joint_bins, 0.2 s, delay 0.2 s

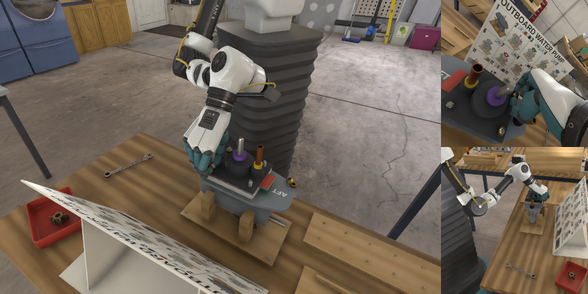R joints 2 30 105 -2 -88 61, 418 -458 189, 0 0 -100, 54 -84 0, 5, tips 17 32 106, 18 61 107, 7 43 72, -10 40 64, -22 39 58. Torso joints 450. Base. Camera 781 -631 562, -70 38 -61, 47 88 1

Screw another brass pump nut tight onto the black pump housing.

121 142 129 149 145 113 10 128 128 129 128 125 128 127 128 129 128 128 129 128 128 129 128 128 128 128
